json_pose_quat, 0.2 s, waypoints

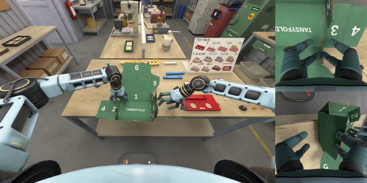R 411 -157 964, 0 55 -83, 1 83 55, 64, tips 19 -40 124, 19 40 123, -19 40 123, -19 -40 124. L 467 116 929, 0 0 -100, 3 100 0, 42, tips 18 29 132, 19 -29 131, -19 -7 125, -19 8 126. Base. Head 0 52. Camera 129 -1 1446, 62 0 -79, 0 -100 0
{"right": {"position": [0.411, -0.157, 0.964], "rotation": [0.001, -0.004, -0.958, -0.288], "gripper": 0.064, "thumb": [0.019, -0.040, 0.124], "index": [0.019, 0.040, 0.123], "middle": [-0.019, 0.040, 0.123], "ring": [-0.019, -0.040, 0.124]}, "left": {"position": [0.467, 0.116, 0.929], "rotation": [0.002, -0.015, -1.000, -0.002], "gripper": 0.042, "thumb": [0.018, 0.029, 0.132], "index": [0.019, -0.029, 0.131], "middle": [-0.019, -0.007, 0.125], "ring": [-0.019, 0.008, 0.126]}, "base": [0.000, 0.000, 0.000], "head": [-0.002, 0.902]}

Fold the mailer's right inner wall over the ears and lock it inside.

{"right": {"position": [0.412, -0.150, 0.964], "rotation": [-0.004, -0.010, -0.957, -0.289]}, "left": {"position": [0.451, 0.116, 0.923], "thumb": [0.018, 0.028, 0.131], "index": [0.019, -0.028, 0.131], "middle": [-0.019, 0.001, 0.121], "ring": [-0.019, 0.000, 0.121]}, "head": [-0.003, 0.902]}
